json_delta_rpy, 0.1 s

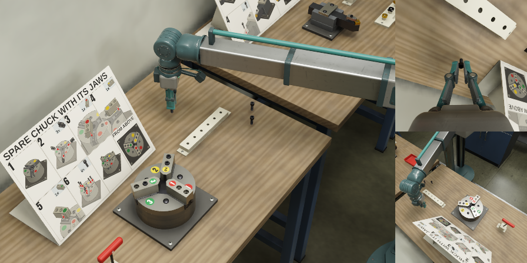R 330 -862 86, 0 0 -100, 87 49 0, 11. Base. Camera 1376 56 1390, -55 -43 -72, -61 79 -1

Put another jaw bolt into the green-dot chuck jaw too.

{"arm": {"position": {"x": 22.7, "y": 10.4, "z": 7.0}, "rotation": {"roll": 0.0, "pitch": 0.1, "yaw": 1.5}, "grip": 0.00}}
